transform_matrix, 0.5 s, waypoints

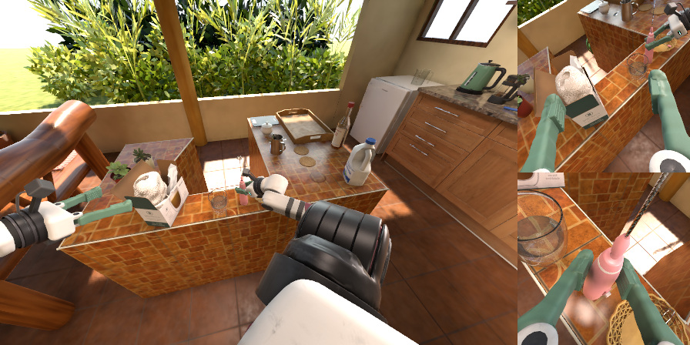R 439 -468 106, 81 -7 -58, -9 -100 0, 27. L 559 -101 320, 16 -89 -42, -98 -17 0, 100. Camera 96 -71 660, 40 -63 -67, -84 -54 0
right matrix: 0.573 -0.086 0.815 0.439 -0.051 -0.996 -0.069 -0.468 0.818 -0.002 -0.575 0.106; gripper: 0.027
left matrix: 0.078 -0.985 0.156 0.559 -0.416 -0.175 -0.893 -0.101 0.906 0.005 -0.423 0.320; gripper: 0.100

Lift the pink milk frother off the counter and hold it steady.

right matrix: 0.588 0.130 0.798 0.467 0.079 -0.992 0.103 -0.404 0.805 0.002 -0.593 0.237; gripper: 0.000
left gripper: 0.066
